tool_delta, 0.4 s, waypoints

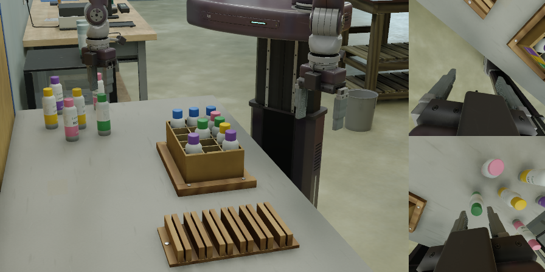R -314 473 1580, -1 100 0, -86 0 51, 47. L 264 429 1180, 0 100 -1, -68 0 74, 94. Base. Camera 625, 0 37 93, 100 0 0

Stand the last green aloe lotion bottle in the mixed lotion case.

R499500526500500500500 L500500500500501501500 B500499501
